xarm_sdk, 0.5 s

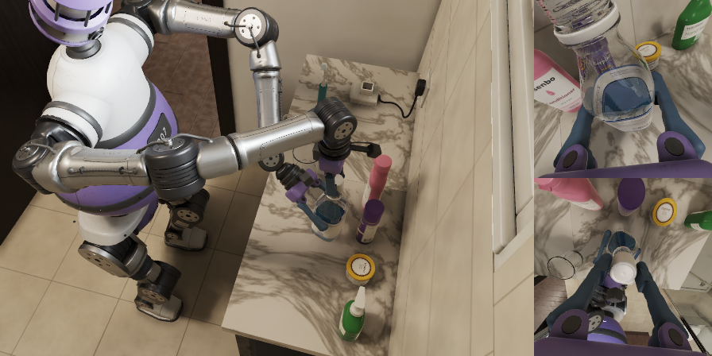R 645 -75 233, 12 -1 -99, -10 -99 0, 35. L 651 -76 93, 85 -33 -42, -36 -93 0, 78. Camera 651 -690 1135, -15 54 -83, 97 25 -1
right.set_servo_cartesian([644.7, -75.1, 232.6, -180.0, -7.0, -6.0])
right.set_gripper_position(301)
left.set_servo_cartesian([651.0, -76.4, 92.7, 179.7, -65.2, -20.9])
left.set_gripper_position(660)

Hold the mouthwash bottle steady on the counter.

right.set_servo_cartesian([646.4, -75.2, 220.0, -179.8, -1.9, -6.1])
right.set_gripper_position(218)
left.set_servo_cartesian([651.1, -76.6, 92.4, 179.8, -65.2, -21.0])
left.set_gripper_position(620)
